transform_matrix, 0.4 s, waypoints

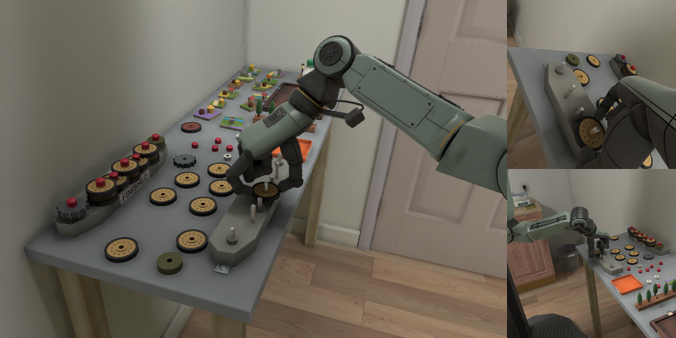R 413 34 778, 0 0 -100, 62 78 0, 29, tips 22 23 130, 22 90 131, 8 53 76, -14 51 68. Base. Camera 66 562 1198, 50 -70 -51, -80 -59 3
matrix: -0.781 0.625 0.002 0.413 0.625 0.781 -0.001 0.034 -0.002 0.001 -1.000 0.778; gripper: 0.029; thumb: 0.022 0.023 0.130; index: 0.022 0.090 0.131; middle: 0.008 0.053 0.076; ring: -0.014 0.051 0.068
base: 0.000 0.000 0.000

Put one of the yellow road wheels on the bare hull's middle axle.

matrix: -0.781 0.625 0.003 0.414 0.625 0.781 -0.001 0.034 -0.003 0.001 -1.000 0.768; gripper: 0.027; thumb: 0.022 0.024 0.130; index: 0.022 0.089 0.131
